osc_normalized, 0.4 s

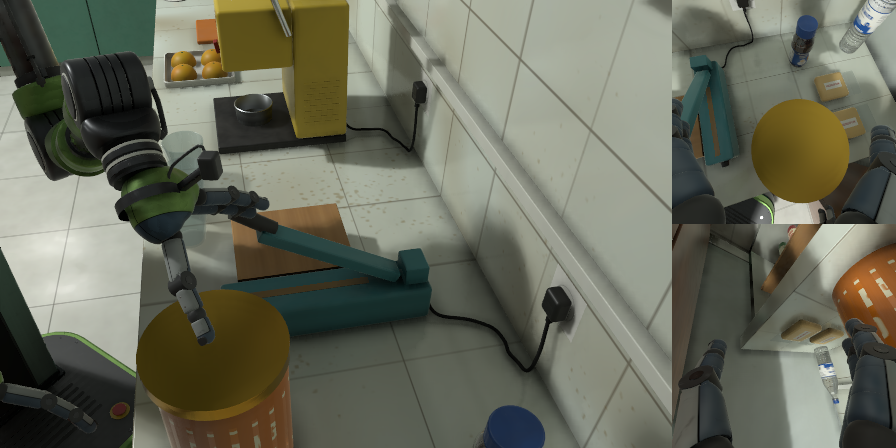R 588 -191 944, 64 1 -77, 9 99 9, 126, tips 0 -75 146, 12 74 147, -12 74 147. L 701 58 1109, 60 27 -75, 42 -91 1, 126, tips 0 100 129, 12 -101 129, -12 -102 129. Camera 1046 -285 1580, -41 64 -65, 84 55 1

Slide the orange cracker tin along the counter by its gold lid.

[0.000, 0.000, 0.000, 0.000, 0.000, 0.000, -1.00, 0.000, 0.000, 0.000, 0.000, 0.000, 0.000, 0.000, 0.000, 0.000, -0.216, 0.046, 0.090, 0.000, 0.000, 0.000, -1.00, 0.000, 0.000, 0.000, 0.000, 0.000, 0.000, 0.000, 0.000, 0.000]
